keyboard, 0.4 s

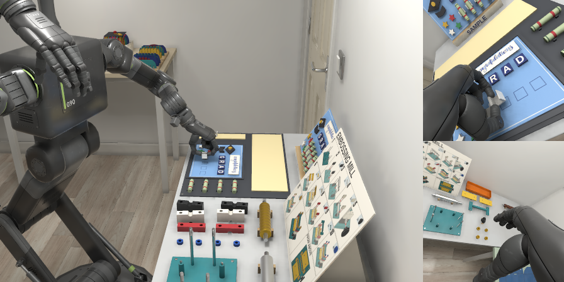R -294 291 867, 0 100 0, 89 1 -45, 96, tips 15 -12 123, 21 106 124, 4 106 125, -13 107 122, -28 104 102. L -43 797 1510, 0 100 -1, -100 0 8, 6, tips 18 -32 107, 18 -60 108, 6 -45 63, -10 -43 56, -22 -41 51. Base. Camera 818, -1 44 90, 100 2 0

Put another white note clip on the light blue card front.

L> a1 f5 e2 x6
